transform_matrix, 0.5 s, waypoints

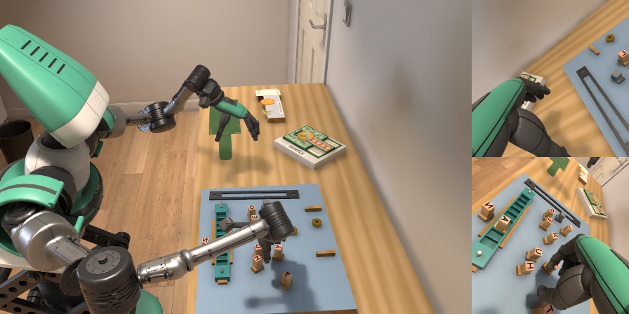R 591 -194 111, 0 0 -100, 7 100 0, 16, tips 15 25 125, 15 69 126, 7 43 74, -10 40 66, -22 39 59. L 537 212 188, 0 0 -100, -100 0 0, 96, tips 15 12 123, 21 -106 124, 4 -106 125, -13 -107 122, -28 -104 102. Base. Camera 511 -934 899, 2 83 -56, 100 -4 -3
right matrix: -0.998 0.069 0.000 0.591 0.069 0.998 0.003 -0.194 0.000 0.003 -1.000 0.111; gripper: 0.016; thumb: 0.015 0.025 0.125; index: 0.015 0.069 0.126; middle: 0.007 0.043 0.074; ring: -0.010 0.040 0.066; little: -0.022 0.039 0.059
left matrix: 0.000 -1.000 0.001 0.537 -1.000 0.000 -0.002 0.212 0.002 -0.001 -1.000 0.188; gripper: 0.096; thumb: 0.015 0.012 0.123; index: 0.021 -0.106 0.124; middle: 0.004 -0.106 0.125; ring: -0.013 -0.107 0.122; little: -0.028 -0.104 0.102
base: 0.000 0.000 0.000

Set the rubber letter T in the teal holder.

right matrix: -0.786 0.618 -0.003 0.630 0.618 0.786 0.004 -0.223 0.005 0.001 -1.000 0.102; thumb: 0.015 0.024 0.125; index: 0.014 0.069 0.126; middle: 0.007 0.044 0.074; little: -0.022 0.040 0.059
left matrix: 0.000 -1.000 0.002 0.537 -1.000 0.000 -0.002 0.212 0.002 -0.002 -1.000 0.188
